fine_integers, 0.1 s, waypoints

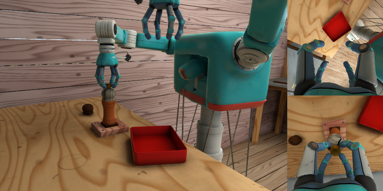R 489 2 193, 0 1 -100, 59 81 1, 36, tips 0 -25 123, 24 0 123, 0 24 123, -24 0 123. L 350 243 378, 0 0 -100, 0 -100 0, 72, tips 0 43 123, 43 0 123, 0 -43 123, -43 0 123. Camera 572 834 349, -26 -94 -24, -96 27 1
48913,159,19333,-9683,-29865,-140,3559,0,-2450,12314,2434,0,12336,0,2449,12349,-2402,0,12284,34965,24262,37775,31409,-4,-18,7234,0,4281,12294,4295,0,12337,0,-4293,12325,-4296,0,12336

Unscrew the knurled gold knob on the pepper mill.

48898,181,19311,-18460,-25418,-129,3599,0,-2465,12312,2463,0,12333,0,2486,12347,-2502,0,12284,35008,24338,37795,31410,-3,-25,7191,0,4254,12326,4331,0,12339,0,-4227,12314,-4333,0,12338
